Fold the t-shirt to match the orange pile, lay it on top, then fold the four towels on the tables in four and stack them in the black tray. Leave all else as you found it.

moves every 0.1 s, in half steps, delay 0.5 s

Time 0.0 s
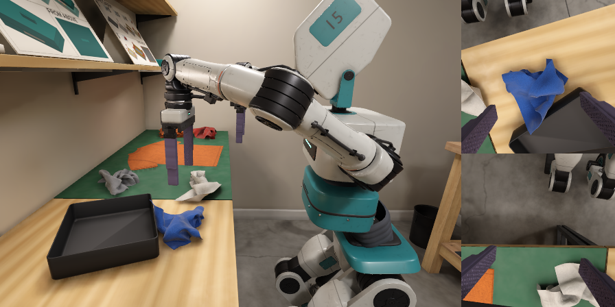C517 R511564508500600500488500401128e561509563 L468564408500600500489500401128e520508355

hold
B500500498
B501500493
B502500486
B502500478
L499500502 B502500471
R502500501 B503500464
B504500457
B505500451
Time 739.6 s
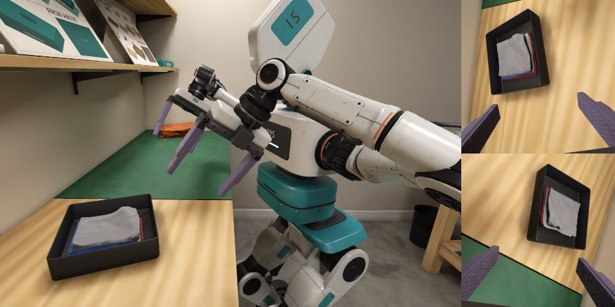C517 R452556454464581454420448470120e478518558 L482556377443582510580552530120e573526324

hold
hold
hold
hold
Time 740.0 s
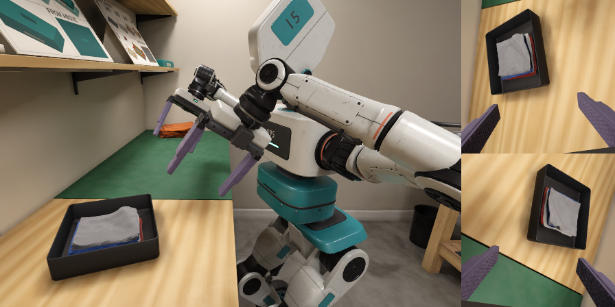C517 R452556454464581454420448469120e478518558 L482556377443582510580552530120e573526324

hold
hold
hold
hold
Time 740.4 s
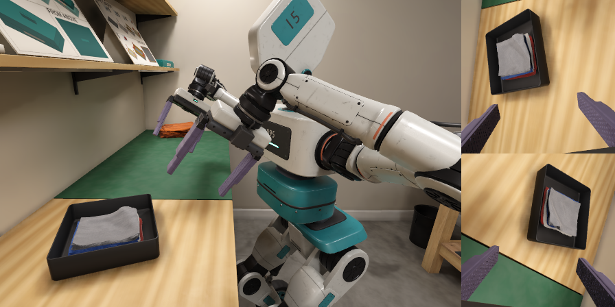C517 R452556454464581454420448469120e478518558 L482556377443582510580552530120e573526324

done
